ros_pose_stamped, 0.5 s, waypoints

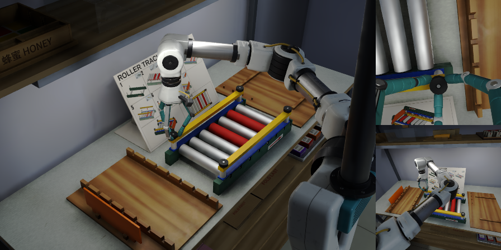R 622 -156 936, 0 0 -100, 62 78 0, 24, tips 0 -19 199, 16 9 199, -16 9 199. Base. Camera -117 654 1815, 51 -61 -61, -77 -64 -1
pose: {position: {x: 0.6223, y: -0.1556, z: 0.9360}, orientation: {x: 0.330, y: 0.944, z: 0.000, w: 0.001}}
gripper: {position: 0.0241}
thumb: {thumb_x: 0.0000, thumb_y: -0.0185, thumb_z: 0.1990}
index: {index_x: 0.0164, index_y: 0.0089, index_z: 0.1989}
middle: {middle_x: -0.0158, middle_y: 0.0090, middle_z: 0.1990}
base: {forward: 0.0000, left: 0.0000, turn_left: 0.000}

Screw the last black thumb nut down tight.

pose: {position: {x: 0.6219, y: -0.1547, z: 0.9372}, orientation: {x: 0.021, y: 1.000, z: 0.001, w: 0.000}}
gripper: {position: 0.0291}
thumb: {thumb_x: 0.0000, thumb_y: -0.0213, thumb_z: 0.1993}
index: {index_x: 0.0190, index_y: 0.0101, index_z: 0.1991}
middle: {middle_x: -0.0182, middle_y: 0.0104, middle_z: 0.1995}
base: {forward: 0.0000, left: 0.0002, turn_left: 0.000}
